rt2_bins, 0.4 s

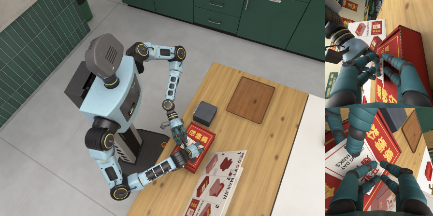R 448 -46 883, 30 60 -74, 72 36 59, 4, tips 18 -11 131, 19 10 131, -19 11 132, -19 -4 129. L 359 -42 904, 55 -78 -29, -36 9 -93, 12, tips 18 14 131, 19 -14 131, -19 -14 131, -19 18 131. Base. Camera 500 -453 2088, -23 44 -87, 95 28 -11

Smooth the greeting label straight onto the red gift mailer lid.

0 128 128 128 128 128 128 245 128 128 128 128 128 128 128 128 128 128 124 128 119 130 128 128 128 128 228 128 128 128 128 128 128 128 128 128 128 126 128 128 128 128
